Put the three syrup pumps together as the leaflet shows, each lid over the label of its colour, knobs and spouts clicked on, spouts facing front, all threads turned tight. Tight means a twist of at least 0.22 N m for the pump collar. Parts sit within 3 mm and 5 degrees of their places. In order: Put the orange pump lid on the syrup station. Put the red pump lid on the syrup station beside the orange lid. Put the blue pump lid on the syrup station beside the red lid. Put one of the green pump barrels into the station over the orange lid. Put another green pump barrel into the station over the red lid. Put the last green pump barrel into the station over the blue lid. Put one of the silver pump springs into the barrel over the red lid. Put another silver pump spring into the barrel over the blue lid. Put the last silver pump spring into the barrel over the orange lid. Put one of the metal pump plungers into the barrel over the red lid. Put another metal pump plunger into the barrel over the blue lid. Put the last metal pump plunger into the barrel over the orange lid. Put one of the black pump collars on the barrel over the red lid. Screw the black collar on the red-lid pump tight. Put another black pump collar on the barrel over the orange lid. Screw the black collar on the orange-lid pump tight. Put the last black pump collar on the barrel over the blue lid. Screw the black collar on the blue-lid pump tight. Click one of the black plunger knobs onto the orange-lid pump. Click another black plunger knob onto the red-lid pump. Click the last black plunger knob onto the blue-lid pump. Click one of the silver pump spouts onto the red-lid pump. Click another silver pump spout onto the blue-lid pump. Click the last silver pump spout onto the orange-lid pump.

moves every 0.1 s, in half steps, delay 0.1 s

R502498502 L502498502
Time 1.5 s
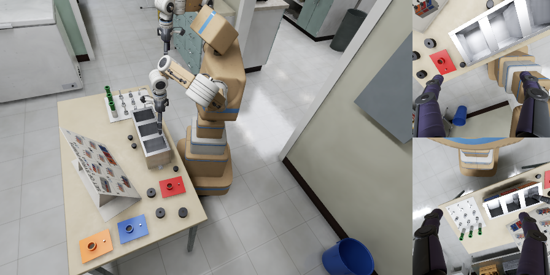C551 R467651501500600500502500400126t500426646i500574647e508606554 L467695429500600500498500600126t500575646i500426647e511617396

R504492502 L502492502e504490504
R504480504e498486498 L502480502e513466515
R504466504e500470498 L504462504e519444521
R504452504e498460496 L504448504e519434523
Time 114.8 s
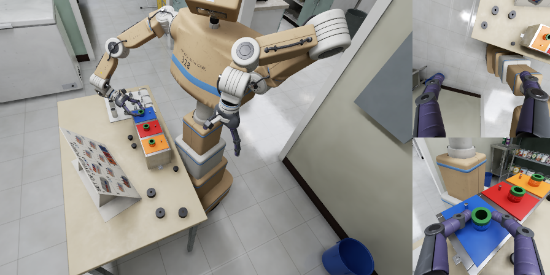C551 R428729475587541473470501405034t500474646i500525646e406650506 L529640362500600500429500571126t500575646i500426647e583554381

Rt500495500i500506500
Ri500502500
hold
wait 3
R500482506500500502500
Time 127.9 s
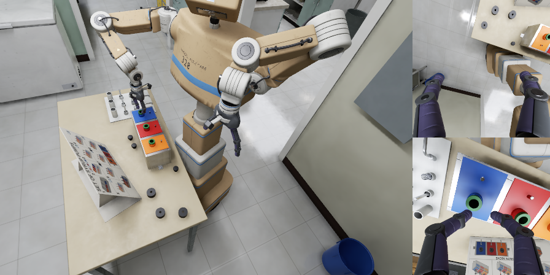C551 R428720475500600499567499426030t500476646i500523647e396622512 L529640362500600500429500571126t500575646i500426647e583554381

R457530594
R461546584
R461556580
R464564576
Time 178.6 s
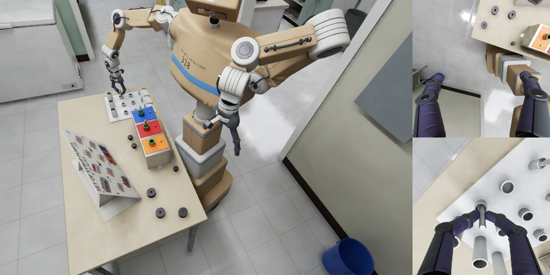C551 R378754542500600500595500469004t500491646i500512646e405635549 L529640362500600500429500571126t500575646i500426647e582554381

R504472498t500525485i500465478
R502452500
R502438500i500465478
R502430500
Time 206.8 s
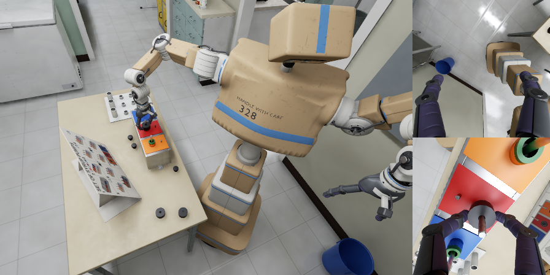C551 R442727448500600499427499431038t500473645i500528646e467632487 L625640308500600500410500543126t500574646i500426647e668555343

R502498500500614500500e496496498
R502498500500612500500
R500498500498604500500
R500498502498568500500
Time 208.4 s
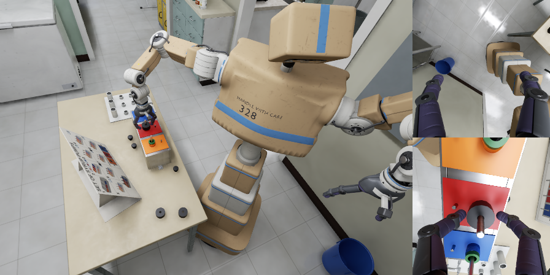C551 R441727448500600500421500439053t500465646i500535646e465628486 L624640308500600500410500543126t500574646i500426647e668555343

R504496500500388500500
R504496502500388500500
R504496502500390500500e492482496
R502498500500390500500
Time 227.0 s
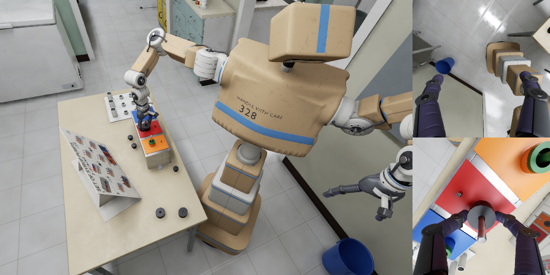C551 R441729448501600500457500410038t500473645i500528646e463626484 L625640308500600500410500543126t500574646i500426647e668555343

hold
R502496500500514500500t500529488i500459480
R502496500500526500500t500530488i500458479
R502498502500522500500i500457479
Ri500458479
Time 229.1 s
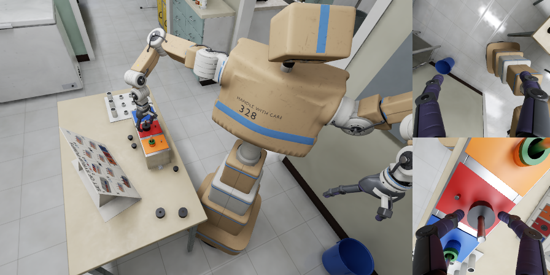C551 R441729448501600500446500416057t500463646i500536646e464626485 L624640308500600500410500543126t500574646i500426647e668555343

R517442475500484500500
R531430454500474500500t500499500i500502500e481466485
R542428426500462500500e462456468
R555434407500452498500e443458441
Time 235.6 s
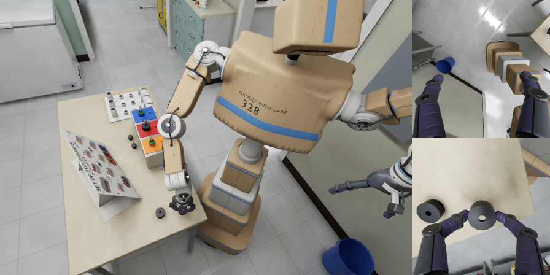C551 R498756345500600500600500498038t500474646i500529646e483653386 L625633308500600500410500543126t500574646i500426647e669547344

R443454549500464500500
R432442566500446500500
R430438578500432500500
R431436582500424500500
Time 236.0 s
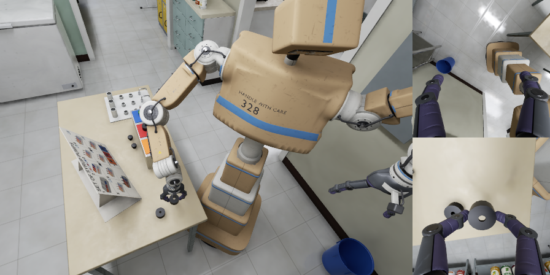C551 R486747355499600499596501527038t500474646i500529646e469647393 L625633308500600500410500543126t500574646i500426647e669547344

R439436585502418500500
R447440583502418500500e438438565
R453442582502418500500e448438567
R457444582502418500500
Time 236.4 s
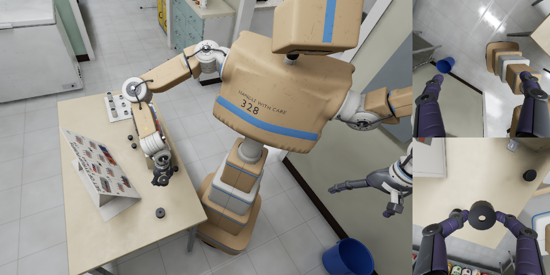C551 R472732374499600499559501581038t500474646i500529646e449631413 L625633308500600500410500543126t500574646i500426647e669547344

R461444582502418500500
R463442586502416500500
R467444588502418500500
R469440594500416500500
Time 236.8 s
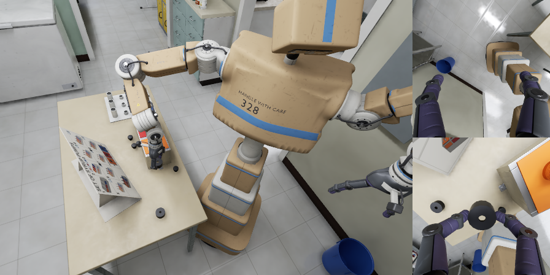C551 R464721392499600499504501600038t500474646i500529646e443621432 L625633308500600500410500543126t500574646i500426647e669547344

R473440597500418500500
R478442603502424500500
R484448605502430500500
R491466598502444500500
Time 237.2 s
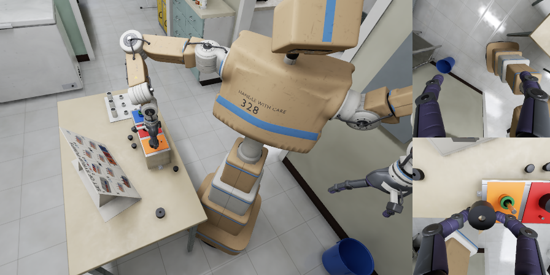C551 R459709413500600499450501587038t500474646i500529646e446612458 L625633308500600500410500543126t500574646i500426647e669547344

R497486584500458500500 L504498500
R503504562500474500500
R502512538502488500500
R501508518
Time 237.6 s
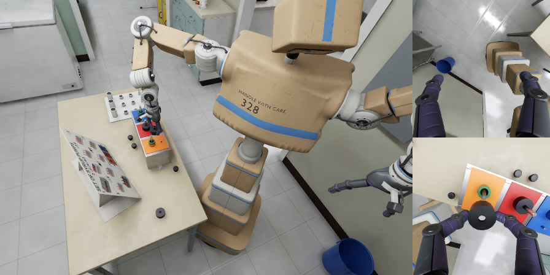C551 R458709427500600499433501574038t500474646i500529646e451608470 L625633308500600500410500543126t500574646i500426647e668547344

hold
hold
hold
hold
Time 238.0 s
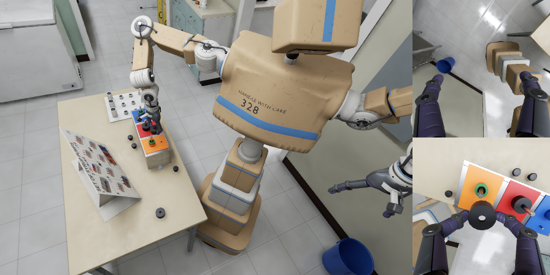C551 R458710427500600500433500574038t500474646i500529646e451608471 L625633308500600500410500543126t500574646i500426647e668547344

hold
R504498498
R506498498
hold
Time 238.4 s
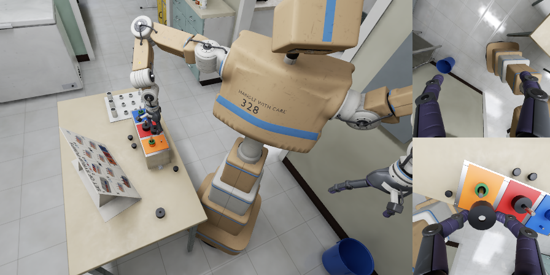C551 R459710427500600500433500574038t500474646i500529646e451608470 L625633308500600500410500543126t500574646i500426647e668547344

hold
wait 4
R496498494
R489502487
R483508481
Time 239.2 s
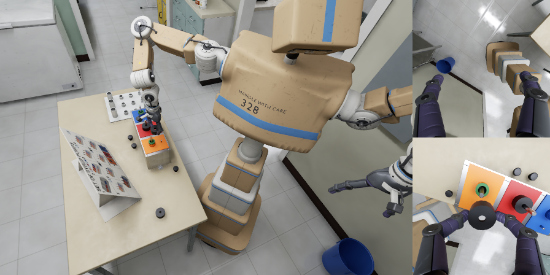C551 R458710426500600500433500574038t500474646i500529646e450609469 L625633308500600500410500543126t500574646i500426647e668547344

R481512479
R485514481
R491512489
R496512498
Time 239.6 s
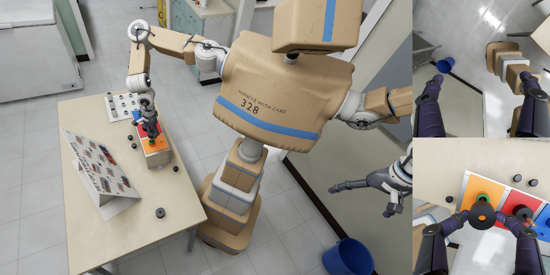C551 R454713422500600500433500574038t500474646i500529646e448610464 L625633308500600500410500543126t500574646i500426647e668547344

R500514500
R504514500
R504512502
R502508502
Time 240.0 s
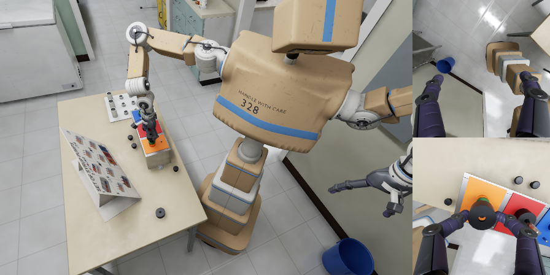C551 R454717422500600500433500574038t500474646i500529646e447611463 L625633308500600500410500543126t500574646i500426647e669547344

R502506500
hold
hold
hold
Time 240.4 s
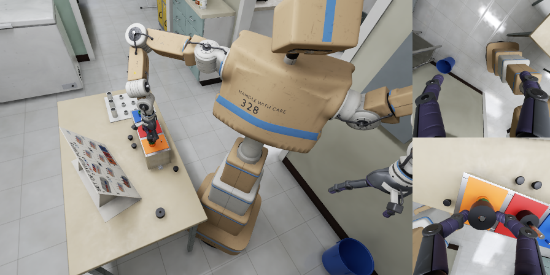C551 R454718422500600500433500574038t500474646i500529646e447612462 L625633308500600500410500543126t500574646i500426647e669547344

R502508502
R502518502
R502522504
R500520502
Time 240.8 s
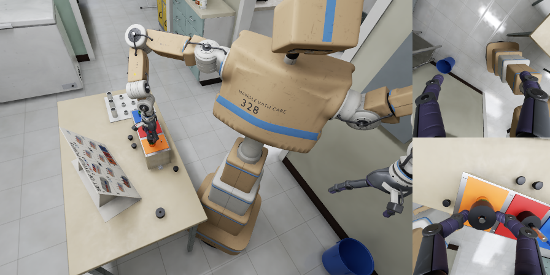C551 R454720422500600500433500574038t500474646i500529646e447612461 L625633308500600500410500543126t500574646i500426647e669547344

R500518502
R502514502
R502512502
R502510502
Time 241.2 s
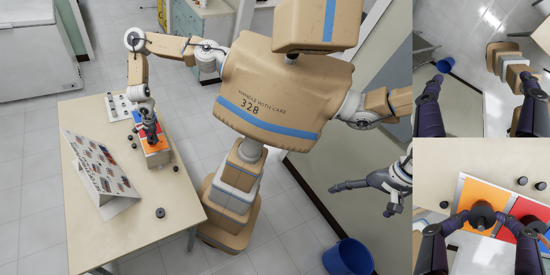C551 R453725422500600500433500574038t500473646i500529646e446614459 L625633308500600500410500543126t500574646i500426647e669547344

R502508500
R502504500
hold
R502498502
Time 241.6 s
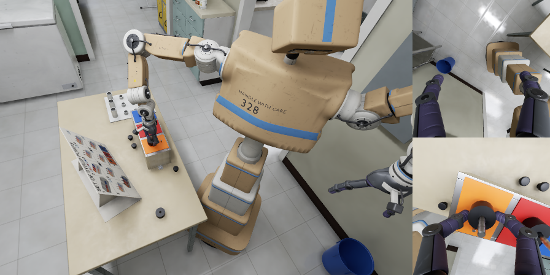C551 R453727422500600500433500574038t500473646i500528646e446615457 L625633308500600500410500543126t500574646i500426647e669547344

hold
hold
R502498502500544500500t500525491i500464485
R502498502500588500500t500526490i500463484
R502500502500610500500
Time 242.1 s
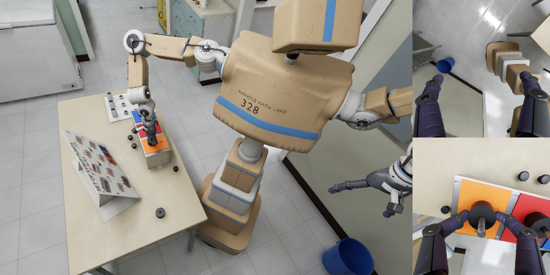C551 R453727422500600500458500591038t500473646i500528646e446615458 L625633308500600500410500543126t500574646i500426647e669547344

R502500502500612500500
R504498502500614500500
R504498502500610500500
R502498502498610500500
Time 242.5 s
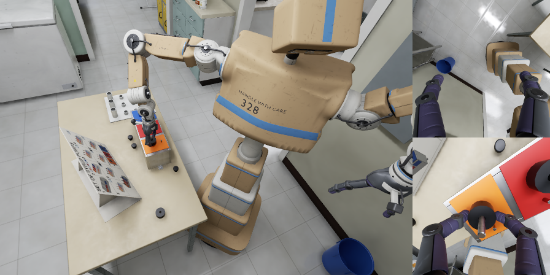C551 R453727422500600500537500593038t500473646i500528646e446615458 L625633308500600500410500543126t500574646i500426647e669547344

R502498500498612500500
R502498500500612500500
R502498500500614498500
R502498500500612498500
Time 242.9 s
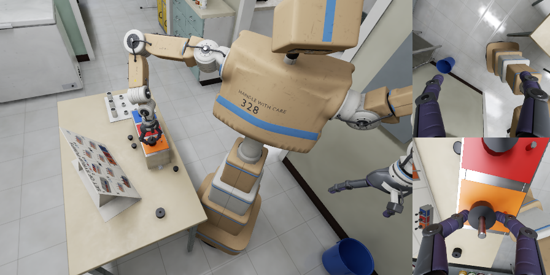C551 R453727422500600499589501546038t500474646i500528646e446615458 L625633308500600500410500543126t500574646i500426647e669547344

R502498500500612500500
R504498500500612500500
R504498500500614500500
R502498500498610500500
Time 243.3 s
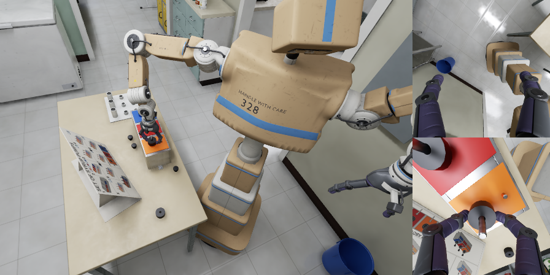C551 R453727422500600500595500467038t500473646i500528646e446616458 L625633308500600500410500543126t500574646i500426647e668547344

R502498500498612500500
R502498500500612498500
R502498500500612498500
R502498500500612500500
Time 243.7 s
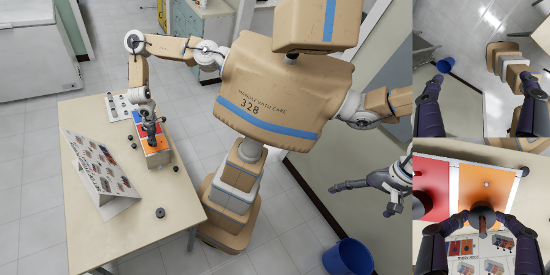C551 R453727422500600500542500409038t500474646i500528646e446616458 L625633308500600500410500543126t500574646i500426647e668547344

R502498500498612500500e496500496
R502500500498612500500
R500498500498612500500
R500498500500614500500
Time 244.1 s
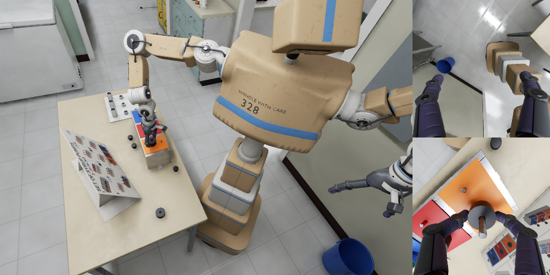C551 R454728422500600499454499411038t500473646i500528646e446615458 L625633308500600500410500543126t500574646i500426647e668547344

R500500500500612500500
R500498500498610500500
R500498502498606500500
R500500502500568500500
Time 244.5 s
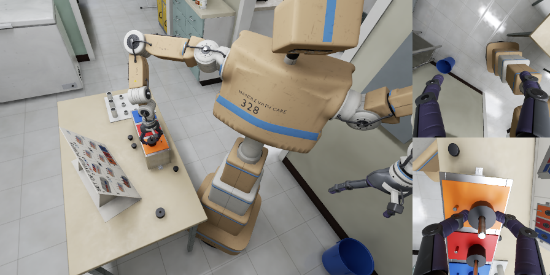C551 R454728422500600499407500462038t500473646i500528646e446616458 L625633308500600500410500543126t500574646i500426647e668547344

R500498502500526500500
R500498502
hold
Rt500520493i500471490
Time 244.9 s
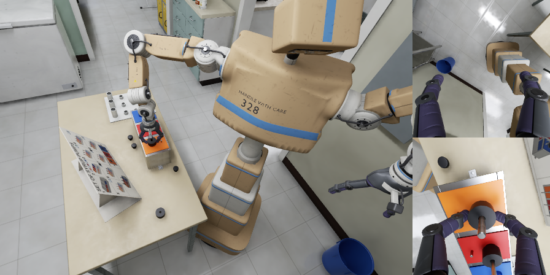C551 R454728422500600499402500482038t500473646i500528646e446616458 L625633308500600500410500543126t500574646i500426647e668547344

Rt500507498i500490498
R498496504500492500500t500499500i500501500
R498496504500454502500t500497500i500503500
R500498502500412502500t500496500i500505500
R502498502500392502500t500493500i500508500
